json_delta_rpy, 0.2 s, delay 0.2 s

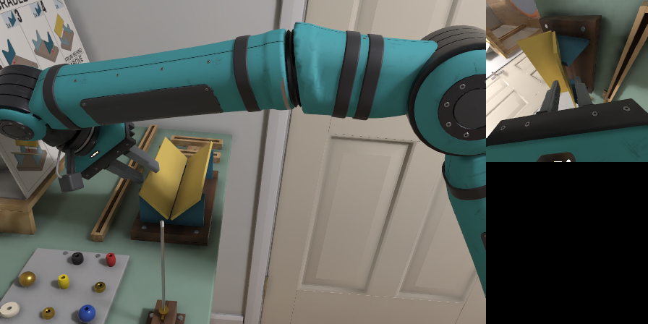R 736 -304 899, -65 -35 -67, 73 -8 -67, 28. Camera 645 333 1283, -11 -87 -49, -99 8 8

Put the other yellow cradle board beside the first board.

{"arm": {"position": {"x": 1.5, "y": 0.1, "z": 21.4}, "rotation": {"roll": -0.9, "pitch": -6.0, "yaw": 0.0}}}
